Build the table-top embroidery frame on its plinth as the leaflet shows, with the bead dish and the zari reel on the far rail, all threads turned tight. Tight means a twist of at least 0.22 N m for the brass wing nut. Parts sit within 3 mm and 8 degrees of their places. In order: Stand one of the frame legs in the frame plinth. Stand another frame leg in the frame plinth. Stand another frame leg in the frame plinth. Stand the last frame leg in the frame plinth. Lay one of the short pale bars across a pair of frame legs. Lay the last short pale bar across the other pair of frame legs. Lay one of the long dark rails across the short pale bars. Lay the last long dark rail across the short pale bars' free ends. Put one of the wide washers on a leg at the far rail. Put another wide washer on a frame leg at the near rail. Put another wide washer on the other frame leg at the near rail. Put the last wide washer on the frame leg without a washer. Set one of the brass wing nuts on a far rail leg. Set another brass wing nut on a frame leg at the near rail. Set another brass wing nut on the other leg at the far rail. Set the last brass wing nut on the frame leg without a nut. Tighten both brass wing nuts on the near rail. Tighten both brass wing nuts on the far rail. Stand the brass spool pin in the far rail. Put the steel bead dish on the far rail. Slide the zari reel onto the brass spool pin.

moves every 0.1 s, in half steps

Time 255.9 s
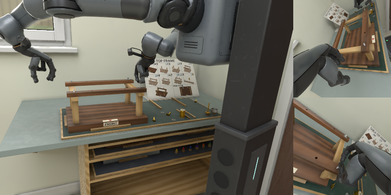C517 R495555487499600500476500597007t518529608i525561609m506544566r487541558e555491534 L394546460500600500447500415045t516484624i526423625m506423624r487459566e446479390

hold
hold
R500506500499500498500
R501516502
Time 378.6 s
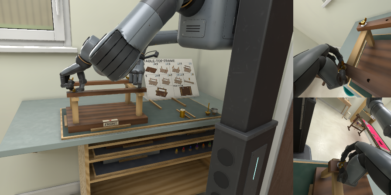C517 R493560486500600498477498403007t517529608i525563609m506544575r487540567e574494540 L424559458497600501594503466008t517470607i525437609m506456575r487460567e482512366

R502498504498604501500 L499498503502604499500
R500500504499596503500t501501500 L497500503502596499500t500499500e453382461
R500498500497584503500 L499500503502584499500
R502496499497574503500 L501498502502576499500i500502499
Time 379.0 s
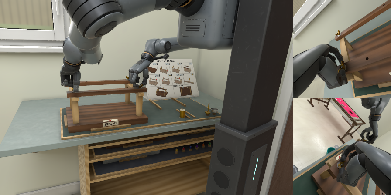C517 R493560487498600498422497437007t517529608i525563609m506544575r487540567e590497544 L424559459498600503553503415007t517470607i525437609m506456575r487460567e472488357

R503498501499570503500 L502498504504572498500
R501498502501560502500i500500501 L499498503502560499500
R500498500501546502500 L494496500500544500500i500501500e451400558
R500498500501540502500 L493496499500536500500e475458534
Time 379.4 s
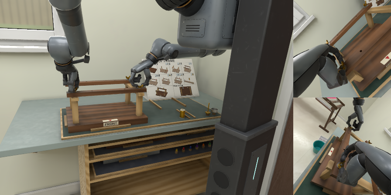C517 R493560487497600498404496473007t517530608i525563610m506544575r487540567e598510537 L424559460500600504515504401007t517470608i525437609m506456575r487460567e459462367

R500498500501538502500t501501500 L500496500502536499500e497516503
R501498497501536502500 L503498501502538499500
R502500499502536499500i500500499 L503498501500538500500
R502500499502552499500 L501498502499552498500
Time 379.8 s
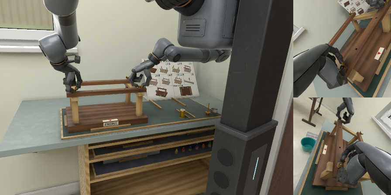C517 R494560487496600499400496497007t517530608i525563610m506544575r487540567e600518530 L424559460500600505491505400007t518470608i525437609m506456575r487460567e459469367

R503500501500580500500t501502499 L502500504499580498500
R504500498500606500500i500499499 L504500505500606500500
R503500497502616499500e451562388 L505500502500618500500
R503500497502620499500 L503498501499620498500
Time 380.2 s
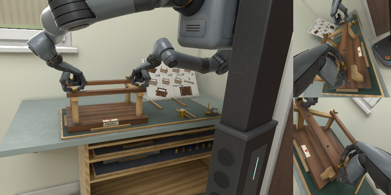C517 R494560488497600502429497570007t517530608i525563609m506544575r487540567e595531511 L425559460503600504421504438007t517470608i525437609m506456575r487460567e455486377

R503500497502622499500 L503498503497622499500
R503498497502602499500e431510399 L503498503498602501500
R502498495502556499500 L503498501498556501500
R499498498502500499500i500499500 L502498499498500501500
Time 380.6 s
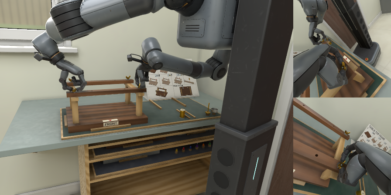C517 R495560487498600503479497598007t516530608i525563608m506544575r487540567e584535491 L425559461504600502401504490008t518471608i525438609m506456575r487460567e450492393

R499496503501438497500t502501499 L499496498496440502500t499498499
R497490503501396497500e560484605 L497490499496398502500e520466418
R497484503500380500500t502501499i500501500e565468622 L497484497498380501500i500499500e529444399
R496482502498378501500i500501501e560452622 L497482497500378500500t501500500e533426399
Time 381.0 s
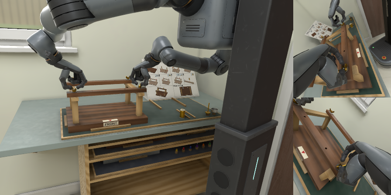C517 R494558488497600502419496558005t519531607i525562608m506544575r487540567e593531509 L425557460503600502432503427006t517469607i525438609m506456575r487460567e454486379

R498480501498378501500t499499501e547438617 L494480496501378502500
R498482501498392501500e529432600 L496482495501392502500
R498488501498430501500 L502490499503430501500t500501500
R498494501498462501500 L501498502503462501500
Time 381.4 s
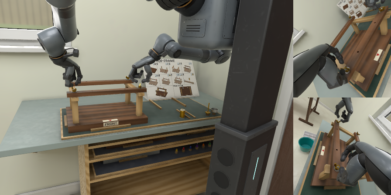C517 R494555487496600500400496497007t518530608i525563609m506544575r487540567e600519528 L424554460500600504491504400007t518470607i525437609m506456575r487460567e459466367

R497498499498474501500 L498500501502474499500
R497500499500476500500 L499502498502476499500
R498500501500476500500 L501500497500476500500
R501500502499476498500 L499498498499476503500
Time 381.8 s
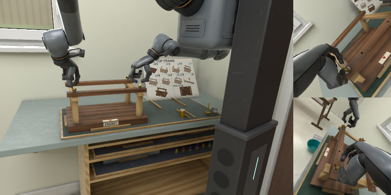C517 R493555487496600500402496480007t517530608i525563609m506544575r487540567e600515533 L424554460500600504509504400007t518470607i525437609m506456575r487460567e458457369

R501498502498476501500 L499498498501476502500e498462516
R500498500498476501500 L503500501502476499500
R499500498500476500500 L507502501501478497500
R498500496502468499500 L504500500500470500500e527572445
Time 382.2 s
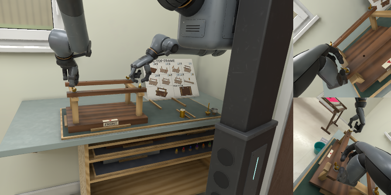C517 R493555487496600499408496462007t517530608i525563609m506544575r487540567e598510537 L425554460500600504526504403007t518470607i525437609m506456575r487460567e459454369

R498500496499450498500 L500500496500450500500e543616432
R499500498499436498500 L498500496501434502500e553628441
R500500500500430500500 L497498499501428502500
R498500501499420498500e439448515 L499498503499418503500
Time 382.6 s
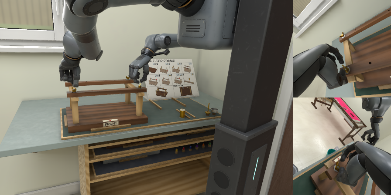C517 R493555487497600498435497424007t517530608i525563609m506544575r487540567e591498544 L424554459499600504568504427007t518470607i525437609m506456575r487460567e469478357

R497500499499404498500 L503500501499406503500e533622516
R498498494499392498500 L504500500499394503500
R499498492499384498500 L504500498498384501500e503612573
R501500491498380496500 L504500500498382501500
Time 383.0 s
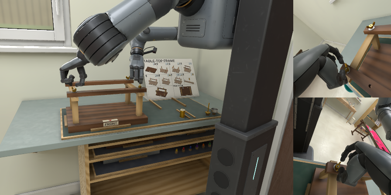C517 R493555486499600497510497401007t517530608i525563609m506544575r487540567e572492540 L425554458497600502600503499007t518470607i525437609m506456575r487460567e474503365

R503502492498378496500 L505502502498382501500
R503504497499410498500 L506504504497412499500e497570597
R502502499499458498500 L506502504497460499500
R504500498
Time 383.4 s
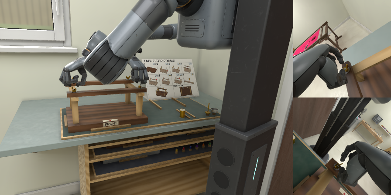C517 R493556485502600496558496419007t517530608i525563609m506544575r487540567e557490531 L425555458497600500588502548007t518470607i525437609m506456575r487460567e474518383

hold
hold
hold
R500518500 L498518501
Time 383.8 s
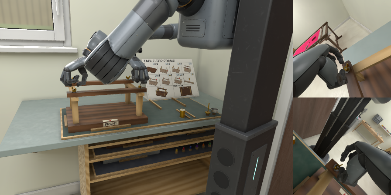C517 R493556485502600497558496419007t517530608i525563609m506544575r487540567e557490530 L425555458497600500588503548007t518470607i525437609m506456575r487460567e474518383

R500532500500504500500 L500534500498508501500
R500524500500520500500 L499526498500548500500
R501508502503538501500 L497508497500594500500e492420404
R501502502503546501500 L497500499502616499500e489390392
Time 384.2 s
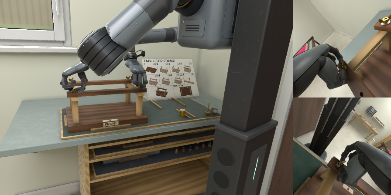C517 R493560486501600497541497409007t517530608i525563609m506544575r487540567e560493531 L424560458497600500600503504007t518470607i525437609m506456575r487460567e473511373

R502500499500548500500 L500498500502620499500
R501500502498548501500 L499498503502622499500i500501500
R500500504498546501500e543504525 L498498505502620499500e467358464
R500502504500540500500 L498498505504602498500
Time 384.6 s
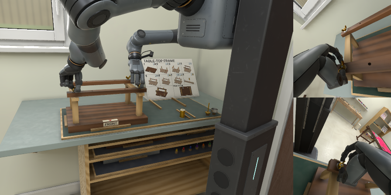C517 R493560486501600497508497400007t517530608i525563609m506544575r487540567e568494537 L424559459498600502568503426008t518471607i525437609m506456575r487460567e469484359

R499502503500532500500i500500499 L500498504504584498500e452378525
R499500503499528503500 L502498504502576499500t499499501e449388550
R501500502499524503500i500499499 L502496504502560499500e455402558
R501500502500516500500 L496496502502538499500i500502500
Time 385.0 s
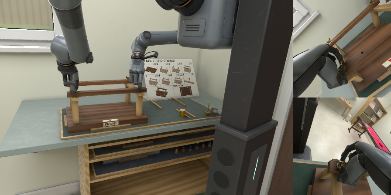C517 R493560486499600496490496401007t517530608i525563609m506544575r487540567e574495540 L425560460499600504528504404008t517470608i525437609m506456575r487460567e459461367

R501500502500510500500 L496496500500526500500t500499500
R500500500500508500500 L494496496500522500500t500499499i500502499e489476524
R500500500500510500500t501501500 L498498496500522500500
R500500500500510500500 L506500500499524498500
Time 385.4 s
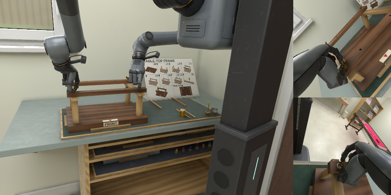C517 R493560486499600496483496402007t517530608i525563609m506544575r487540567e576496540 L424559460499600505510505401007t518470608i525438609m506456575r487460567e456454373

R501500502500510500500 L505498502499524498500
R500500500500510500500i500498500 L503500503499526498500
R502500499500510500500t502501499 L503500501500526500500e501536491
R502500499500510500500 L503498501500524500500
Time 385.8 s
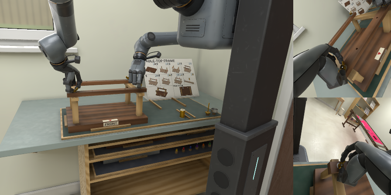C517 R493560486499600497475497403007t517530608i525563609m506544575r487540567e578496541 L424559460501600505490505401007t517470608i525438609m506456575r487460567e455460372

R501500502500518500500 L503500501500546500500i500500499
R501502502500532500500 L502500504500582500500
R501502502500544500500 L503498503500608500500
R502502504500548500500t501501500e538502512 L503498503500618500500
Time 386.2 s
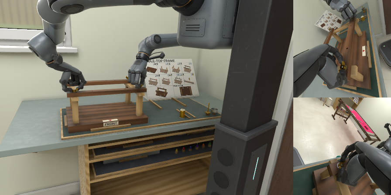C517 R493560486499600497451497413007t518530607i525562609m506544575r487540567e583496542 L424559460502600504433505426007t517470608i525437608m506456575r487460567e454477375

R502502504501548502500 L506498504497620499500i500501500e469566591
R502500504499548503500 L507498501497620499500
R503500501499538503500t500501500 L504498500498594501500
L503498501498548501500
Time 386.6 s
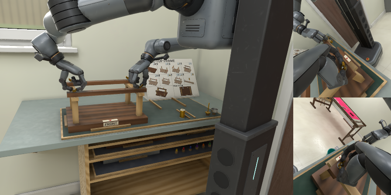C517 R493560487497600497428496431007t517530607i525562609m506544575r487540567e590499543 L426559461504600502401505490008t518471608i525438609m506456575r487460567e449488393

R502500499500504500500 L499498498498486501500t499498499
L497496499498428501500
L497490497498392501500t499497498e520450413
L496482495499380503500t500498499i500499500e525420405
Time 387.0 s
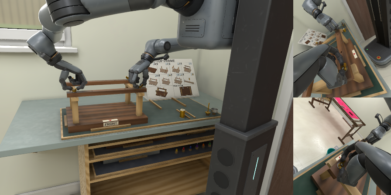C517 R493560487497600497428496431007t517530607i525562609m506544575r487540567e591499543 L425558460503600503420505440006t516469607i525438609m506456575r487460567e451484384

Ri500499499 L496480495499380503500t501500500e528400417
Rt502501500e499502498 L497480497500382500500t501501501e526376443
L497484499502402499500
L500490500503442501500
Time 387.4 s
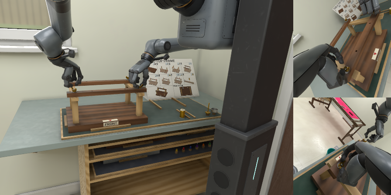C517 R493560487497600497428496431007t517530607i525563609m506544575r487540567e591499543 L424554460501600504483504401007t517470607i525437609m506456575r487460567e456461372

L500498500501472502500
Ri500499500 L500500500500484500500
L499500498500484500500
L499500498500484500500
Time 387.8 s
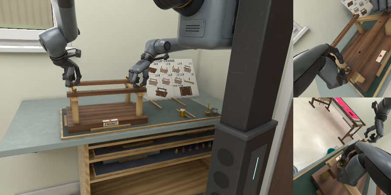C517 R493560487497600497428496431007t517530607i525563609m506544575r487540567e591500543 L424554460501600504497504400007t517470607i525437609m506456575r487460567e456454373

L502500499501486502500
L502498499501486502500
Rt501500500 L499498498500486500500
L500500500500486500500
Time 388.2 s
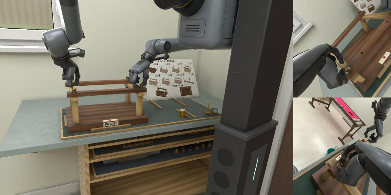C517 R493560487497600497428496431007t517530607i525563609m506544575r487540567e591499543 L424554460500600504508504400007t517470607i525437609m506456575r487460567e457450374

Ri500499499 L499500498498484501500
L500498500500484500500
L496498500501484502500
L497500499501486502500
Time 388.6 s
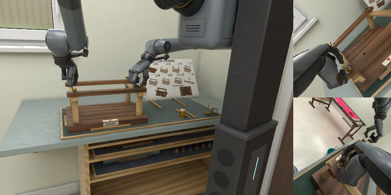C517 R493560487497600497428496431007t517530607i525563609m506544575r487540567e591500543 L423554460499600504519504402007t517470607i525437609m506456575r487460567e457448374

Rt502500501 L504500500502486499500
L504500500502486499500
L506502500500480500500e510524476
Ri500499500 L504502498500460500500
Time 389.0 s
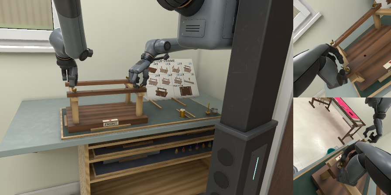C517 R493560487497600497428496431007t518530608i525563609m506544575r487540567e591500543 L424554460499600503532503405007t517470607i525437609m506456575r487460567e458451371

Rt501501500 L502498499501442502500e529580444
L498496496501432502500
L501498497501418502500e530608463
L504500500500400500500
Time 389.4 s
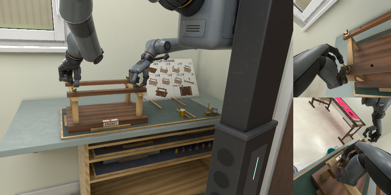C517 R493560487497600497428496431007t518530608i525563609m506544575r487540567e591500543 L424554458498600503578504438007t517470607i525437609m506456575r487460567e465470360

R500502500 L505500502500386500500e509630520
L507498501500382500500
Rt500501499 L508500503498380501500e491628582
L508504503498380501500
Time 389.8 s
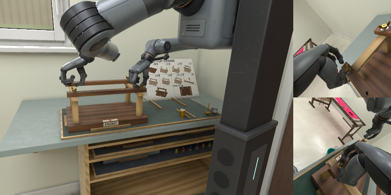C517 R493560487497600497428496431007t517530608i525562609m506544575r487540567e591499543 L425554458497600502598503521007t517470607i525437609m506456575r487460567e466497369

L509516505496412500500
L509530505496462500500
L503528501497514499500e496492495
L499516498500556500500e494452450
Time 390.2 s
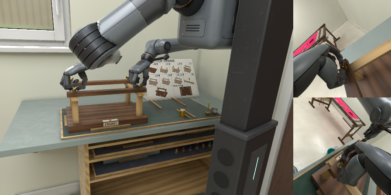C517 R493561487497600497428496431006t517530607i525562609m506544575r487540567e591500543 L425559458497600500592503538007t517470607i525437609m506456575r487460567e466508379

L497506499500580500500e499434431
Rt501500500 L498502501500588500500
L499502503500588500500
L499504503501588497500i500501500
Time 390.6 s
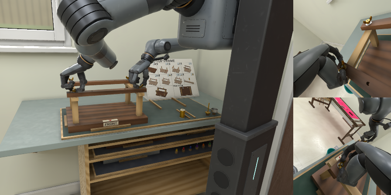C517 R493561487497600497428496431007t517530607i525562609m506544575r487540567e591500543 L424560458496600501597504477008t518470608i525437609m506456575r487460567e466493365

L501502502501566497500
L501502502502534499500t499499500
hold
hold
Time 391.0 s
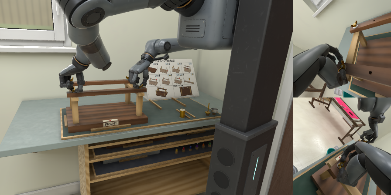C517 R493561487497600497428496431007t517530607i525562609m506544575r487540567e591500543 L424560458497600503590504456008t518470608i525437609m506456575r487460567e466483361

L503500501t499499500
Li500502500
Ri500501500
R503500501
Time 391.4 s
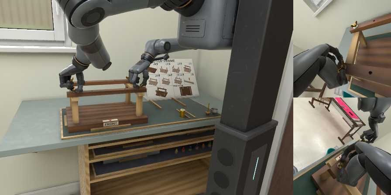C517 R493561487497600497428496431007t517530607i525563609m506544575r487540567e591500543 L424560458497600503590504456008t517470608i525437609m506456575r487460567e466483361

Rt501501500
hold
Li500502500
hold
Ri500499500
hold
Rt500501500 Li500502499
Lt500498499e495494504
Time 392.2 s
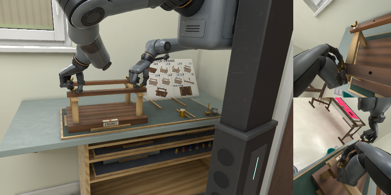C517 R493561487497600497428496431007t517530607i525563609m506544575r487540567e591500543 L424560458497600503590504456007t517470608i525437609m506456575r487460567e466483361

Le485476511
Le475456517
Rt501500500 Le472448521
Le472446525
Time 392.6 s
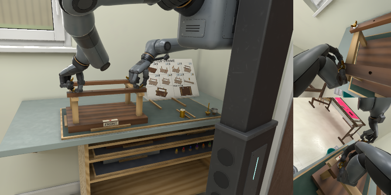C517 R493561487497600497428496431006t517530607i525563609m506544575r487540567e591500543 L424560458497600503590504456007t517470607i525437609m506456575r487460567e462476364

Le474448526
Rt501502500i500497500 L500500500t500499500e481458521
Rt500504500i499495500 Lt501497499i500504499m500500499r500500499e489478511
R500502500500504500500 L500502500500502500500t501493497i500507496m500500497r500500497
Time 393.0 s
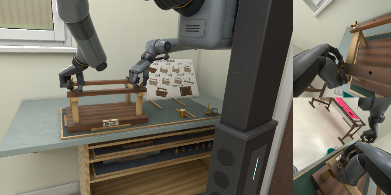C517 R493561487497600497428496431005t517531608i525561609m506544575r487540567e591500543 L424560459497600503590504456006t518470607i525438609m506456575r487460567e458467368

R500502500500522500500t501501499i500498498 L500502500500522500500t501489495i499511494
R501502502500544500500t502507497i500493496m500500498r500500498 L498502501500546500500t501488495i499512494m500500497r500500497
R502502504500558500500t503513494i499489493m500500497r500500497 L499500503500558500500t501488495m500500497r500500497
R502500504501560502500t503514494i499487493m500500497r500500497 L501500502500560500500i499511495m500500497r500500497
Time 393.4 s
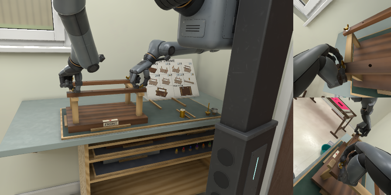C517 R493561487497600498412496453002t515533607i525558608m506544573r487540565e596507539 L424560459498600504574504433002t518466606i525440607m506456570r487460563e458461369

R502500504501560502500t504514494i499487493m500500497r500500497 L501500502500560500500t501488495i499512494m500500497r500500497
R501498502501562502500m500500497r500500497 L499500503500560500500m500500497r500500497
R501500502502562499500t505514494m500500497r500500497 L501500502500560500500m500500497
R502500504502560499500m500500497r500500497 L502500504500560500500m500500497r500499498
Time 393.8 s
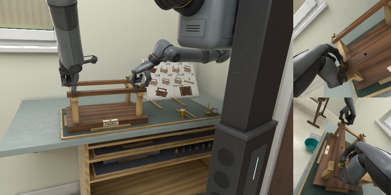C517 R494561487496600499400496495000t513534607i525558608m506544569r487540561e601520528 L424560459499600504539504408002t519466606i525440608m506456567r487460559e457457370

R502500504500560500500t506513495i499489494m500500497r500500497 L500500504502560499500e484496524
R502500504500560500500t506512495m500500497 L502500504502560499500m500499498r500499498
R502500504502560499500t507511496i499490495m500500497r500501498 L503502503499560498500
R502500504502560499500t507510496 L503502503497562499500
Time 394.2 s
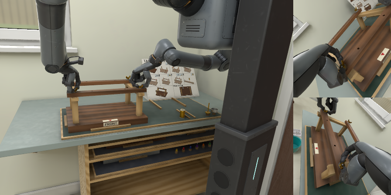C517 R494561487496600500405496532000t512534607i525557609m506544566r487540558e600529516 L424560460500600505502505400002t519466607i525440608m506455564r487459557e454458375

R503500503500560500500i499491495m500501498r500501499 L505500502500562500500t499488494r500499499
R503502503500562500500t507509497i499492496r500501499e470522445 L505500502500560500500
R503502503500562500500t508508497i500493496r500501499 L505500502499560498500
R505500502502558499500t508507497r500501499 L505500502499560498500
